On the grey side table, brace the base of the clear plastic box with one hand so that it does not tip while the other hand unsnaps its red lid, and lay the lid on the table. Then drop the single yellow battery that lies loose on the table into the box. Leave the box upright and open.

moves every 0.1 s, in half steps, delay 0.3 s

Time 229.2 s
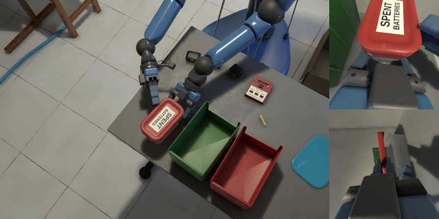C566 R469787379515520403481597517016e501752500 L482807375444553436425500566077e579759456

R459488551 L498494501
R451492562 L498492501500500500500
R448500565 L501492502
R451510562501500502500 L505494506
R457518552 L511492512
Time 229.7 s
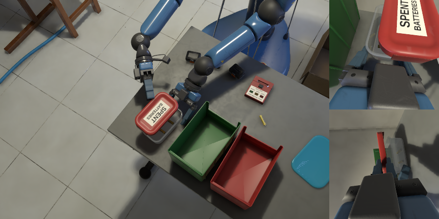C566 R461785388515521403481597518016e500756507 L482808375445555437425500566088e579759456

R473536534 L521488523
R489550517 L529482530
R498552505 L540478533502498499500
R502548499501500502500 L550476535503494501500
R503536496 L560474537504490500500
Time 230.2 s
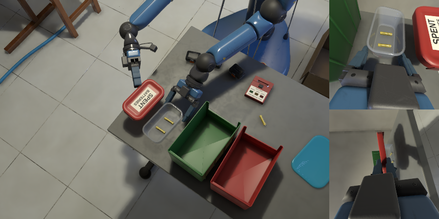C566 R450792401515521403480596518016e496757512 L486805379445555437425500566088e585763461

R504524498501500502510 L567474533506486499460
R502514499 L572476521506482499460
R500506500 L574482509508480498460
R500502500 L576490490510476497460
R500502500 L577498474512470496464
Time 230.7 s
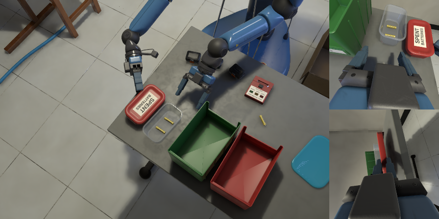C566 R451802401515522404479596518016e492753508 L502798388451558435420498559088e599769471

R500502500 L576504465512468498500
R500504500 L579506461512466498500
R498508501 L579506461514466497500
R496508502 L578504464514468497500
R493504508 L577504467514468497500
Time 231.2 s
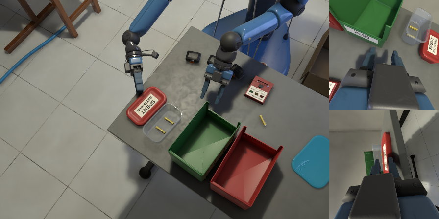C566 R451803401515522404479596518026e492753508 L523797383469566431407494536038e604770472

R488498515 L576504469513466495500
R483488529 L576502472513466495500
R480478540499500498534 L575504475514468497500
R476462549 L576504476512468498500
R474446554500500500500 L576502476512466496500
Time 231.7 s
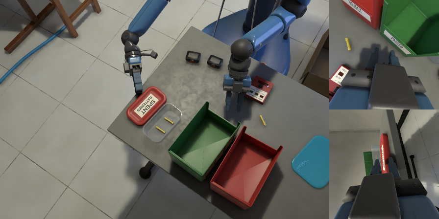C566 R448804404515522404479596518026e491753510 L545798374493576435400494505032e603769468

R475436556 L570500479513468495500
R476434553 L561502484512472498500
R480448540 L545500488508480498500
R488466524 L530500493506486499500
R495482512 L514500497
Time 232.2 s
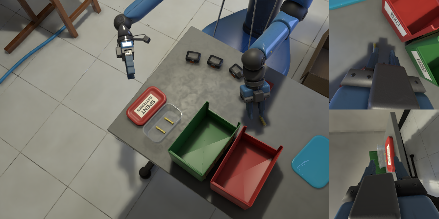C566 R442790418515522404479596519060e496761522 L565799367513583446404498474032e603768461

hold
hold
hold
hold
hold
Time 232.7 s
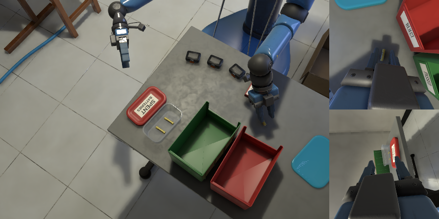C566 R439784423515522404480596518060e496761524 L571799366518585451406500466032e603768460

R503498501
hold
hold
R500498500
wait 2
L500506500500502500500
L501514497500504500500
L501524497500506500500
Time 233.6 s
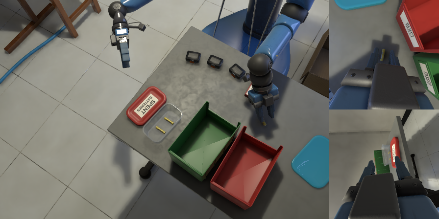C566 R439784423515522404479596518060e496762524 L571799366518585451406500466032e603768460

L501532497500508500500
L502532499500506500500
L502526499500504500500
L500516500
L500508500
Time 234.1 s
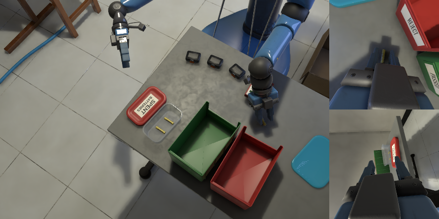C566 R439784423515522404479596518060e496762524 L571806365515585450404500471032e604768461

hold
hold
L500500500500500500475
hold
hold
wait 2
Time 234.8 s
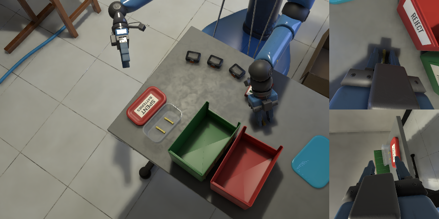C566 R439784423515522404479596518060e496762524 L571809365515585450404500472032e604768462

hold
L500496500
L501484502
L501472502
L500466500
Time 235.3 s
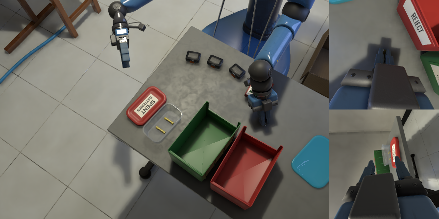C566 R439784423515522404479596518060e496762524 L571809365515585450404500472009e604768462

L500468500
L500480500
hold
hold
hold
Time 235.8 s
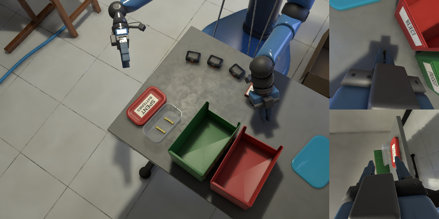C566 R439784423515522404480596518060e496762524 L571801365515585450404500472009e604768461

L488494506500504500500
L472484515497510499500
L451472523496520500500
L433464532496526502500
L419464540496530502500
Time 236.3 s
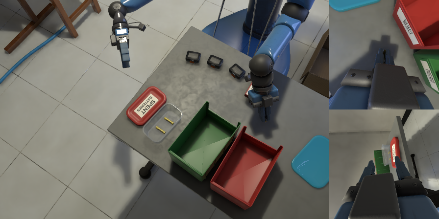C566 R439784423515522404479596518060e496762524 L568799367513585448403500475009e603768461

L409470543496530500500
L408476544496528500500
L406480544496528502500
L404484541495530503500
L402486533495532503500
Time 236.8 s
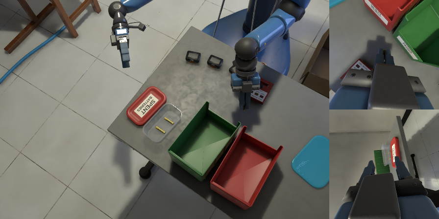C566 R439784423515522404479596518060e496762524 L545791377498582443400499502009e600768464

L398488521496532502500
L396490509496534502500
L397492497494534501500
L398492486494532501500
L402494472496528502500
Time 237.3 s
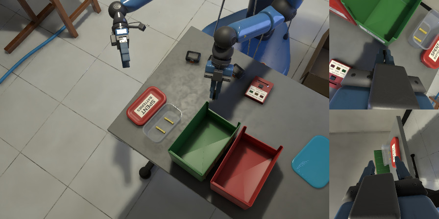C566 R439784423515522404479596518060e496762524 L517787385479580443405498532009e591765463

L408496458497526504500
L410496448496524502500
L412500444496524502500
L420508447496520502500
L431518450496516502500
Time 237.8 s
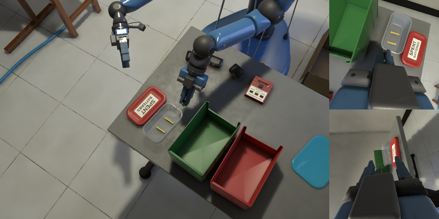C566 R439784423515522404479596518060e497762524 L490786376464577447417500556009e575755453

L453532461498512501500
L475544473
L490552485
L499550494
L504540500
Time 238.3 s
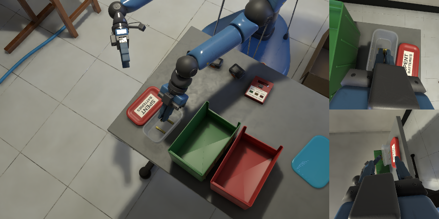C566 R439784423515522404480596518060e497762524 L473793365457576451426500567009e562740441

L503524501
L502512499
L502502499
hold
hold
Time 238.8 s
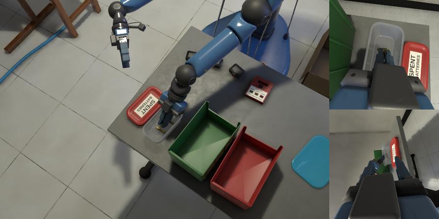C566 R439784423515522404480596518060e496762524 L473803364457576451425500567009e560735439

L500500500500502500515
hold
hold
hold
hold
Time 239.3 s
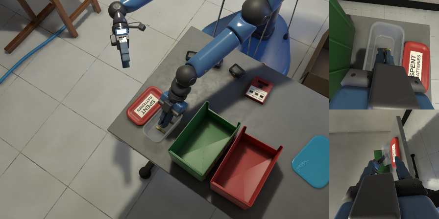C566 R439784423515522404480596518060e496762524 L473803364456576452426500567009e560736439

hold
L501496502
L503488501
L504476503
L506454508
